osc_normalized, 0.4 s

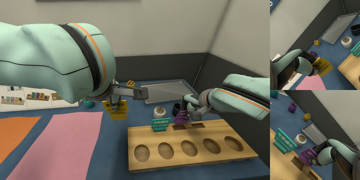R 513 -164 111, 1 0 -100, 99 14 1, 0, tips 13 31 105, 19 42 104, 4 44 104. L 466 80 193, 0 0 -100, -99 -12 0, 0, tips 13 -32 105, 19 -43 104, 4 -44 104. Base. Camera 264 6 411, 79 6 -61, 6 -100 -2

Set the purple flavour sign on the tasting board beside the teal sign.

[-0.033, 0.044, -0.028, 0.000, 0.000, 0.000, 1.00, 0.000, 0.000, 0.000, 0.000, 0.000, 0.000, 0.000, 0.000, 0.000, 0.000, 0.001, 0.000, 0.000, 0.000, 0.000, 1.00, 0.000, 0.000, 0.000, 0.000, 0.000, 0.000, 0.000, 0.000, 0.000, 0.000, 0.000, 0.000]
